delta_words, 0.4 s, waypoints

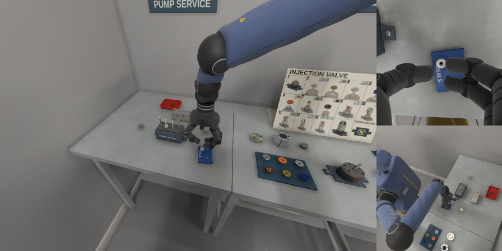R 57 434 393, 0 100 0, 97 0 -26, 15, tips 0 -20 158, 15 18 160, -15 18 160. Base. Head 3 40. Camera 479, 0 65 76, 100 0 0

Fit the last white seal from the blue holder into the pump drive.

R right 1 down 39 near 1 cw 3 close 1t500500500i500500500m500500500 B500500500 E501500
